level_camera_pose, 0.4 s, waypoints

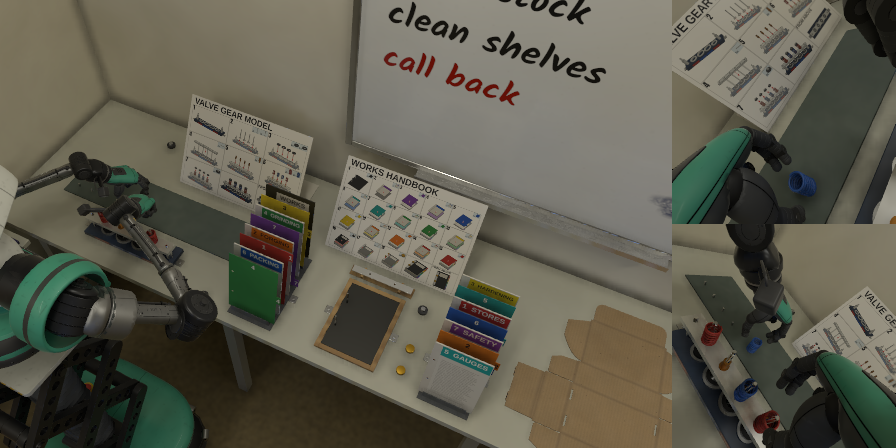R -517 1417 1045, 0 100 1, 1 -1 100, 47, tips 15 16 125, 24 77 126, 7 78 126, -10 42 63, -22 40 57. L -585 1503 1206, 0 100 0, -82 0 -57, 47, tips 15 -15 125, 23 -78 126, 6 -78 125, -10 -41 66, -21 -39 60. Base. Camera 1576, 2 80 60, 100 -3 0
R371854511500600501501499600047t500500500i500500500m500500500r500500500l500500500 L354876551500600500418500443047t500500500i500500500m500500500r500500500l500500500 B500500500

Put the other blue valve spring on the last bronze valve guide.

R396870491500600501525499597047r500499503l500499502 L356876552500600500418500443048
